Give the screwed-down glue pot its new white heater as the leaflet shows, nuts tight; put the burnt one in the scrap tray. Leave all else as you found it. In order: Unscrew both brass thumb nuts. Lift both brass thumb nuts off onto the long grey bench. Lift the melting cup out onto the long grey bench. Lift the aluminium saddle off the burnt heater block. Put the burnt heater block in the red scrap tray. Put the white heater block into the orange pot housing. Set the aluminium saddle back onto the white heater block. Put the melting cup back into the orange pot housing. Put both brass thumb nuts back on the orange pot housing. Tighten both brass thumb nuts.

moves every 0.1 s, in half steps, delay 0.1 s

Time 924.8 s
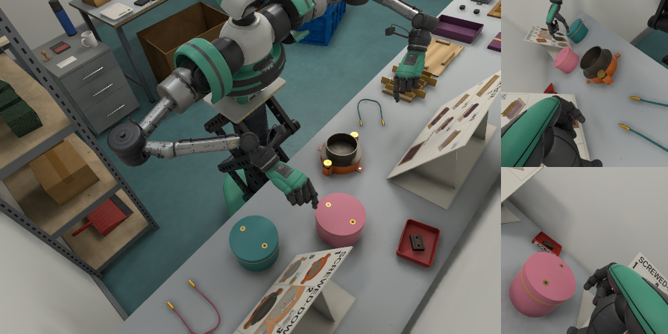C551 R511695375521594475575468443041t515508624i515585626m506544574r490540566l479539559e396654402 L607697480512599491554501584041t515492625i515415625m507457574r490460566l478461560e580649576

L514496510496472499500
L507498505498486500500
hold
hold
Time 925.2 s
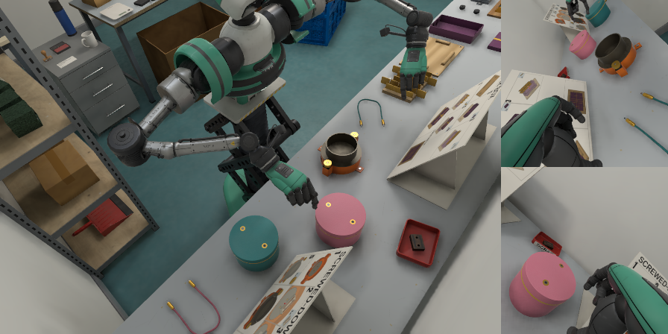C551 R511695375521594475575468443041t515508624i515585626m506544574r490540566l479539559e396654402 L610696482514599491538503593041t515492625i515415625m507457574r490460566l478461560e577648581

hold
hold
hold
hold
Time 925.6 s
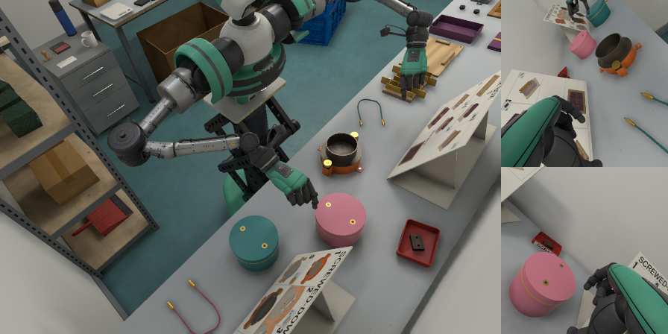C551 R511695375521594475575468443041t515508624i515585626m506544574r490540566l479539559e396654402 L610696482514599491538503593041t515492625i515415625m507457574r490460566l478461560e577648581

hold
hold
hold
hold
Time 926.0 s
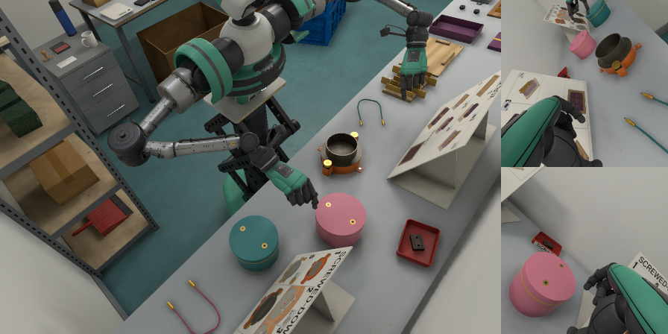C551 R511695375521594475575468443041t515508624i515585626m506544574r490540566l479539559e396654402 L610696482514599491538503593041t515492625i515415625m507457574r490460566l478461560e577648581

done
